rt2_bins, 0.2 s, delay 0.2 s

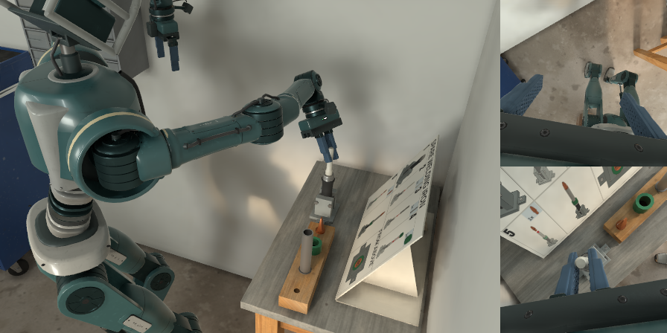R 617 -151 199, 8 -52 -85, -99 -14 0, 14. L 321 266 396, 0 0 -100, 0 -100 0, 110. Base. Camera -71 -976 894, 38 73 -57, 88 -48 -1

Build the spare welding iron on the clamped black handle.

0 128 127 127 128 127 129 190 128 128 128 128 128 128 0 128 128 128
